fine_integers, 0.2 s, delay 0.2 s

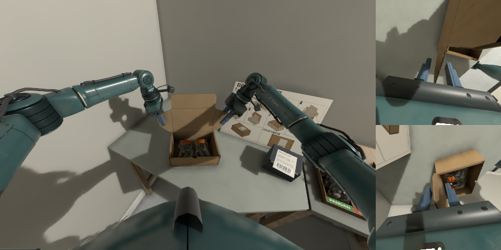R 577 -168 165, -1 47 -89, -100 1 2, 35. L 568 116 166, 0 -24 -97, -100 -7 1, 35. Base. Head 0 43. Camera 112 0 559, 73 0 -68, 0 -100 0
57717,-16759,16498,-19398,19748,4987,3454,56763,11560,16640,21686,-20143,2450,3533,0,0,0,-13,7497

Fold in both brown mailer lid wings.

57717,-16769,16501,-19396,19746,4995,754,56739,11563,16772,21685,-20146,2458,33,-7,-3,0,-13,7494
